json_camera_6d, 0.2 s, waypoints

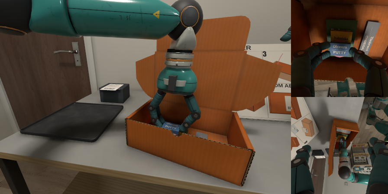R 332 -125 231, -50 79 35, -16 31 -94, 126, tips 0 -75 146, 12 74 147, -12 73 147. L 67 71 327, -3 94 33, 90 17 -41, 40, tips 0 30 145, 12 -28 146, -12 -28 146. Base. Head 10 19. Camera 228, 0 -95 -32
{"right": {"position": [0.332, -0.125, 0.231], "rotation": [0.854, 0.520, 0.027, -0.161, 0.314, -0.936], "gripper": 0.126, "thumb": [0.000, -0.075, 0.146], "index": [0.012, 0.074, 0.147], "middle": [-0.012, 0.073, 0.147]}, "left": {"position": [0.067, 0.071, 0.327], "rotation": [0.440, -0.288, 0.851, 0.898, 0.172, -0.406], "gripper": 0.040, "thumb": [0.000, 0.030, 0.145], "index": [0.012, -0.028, 0.146], "middle": [-0.012, -0.028, 0.146]}, "base": [0.000, 0.000, 0.000], "head": [0.172, 0.330]}

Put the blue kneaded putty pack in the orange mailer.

{"right": {"position": [0.332, -0.125, 0.231], "rotation": [0.854, 0.520, 0.027, -0.161, 0.313, -0.936], "gripper": 0.108, "thumb": [0.000, -0.063, 0.146], "index": [0.012, 0.061, 0.147], "middle": [-0.012, 0.061, 0.147]}, "left": {"position": [0.067, 0.071, 0.327], "rotation": [0.438, -0.288, 0.852, 0.898, 0.172, -0.404], "gripper": 0.040, "thumb": [0.000, 0.031, 0.145], "index": [0.012, -0.028, 0.146], "middle": [-0.012, -0.028, 0.146]}, "base": [0.000, 0.000, 0.000], "head": [0.171, 0.330]}
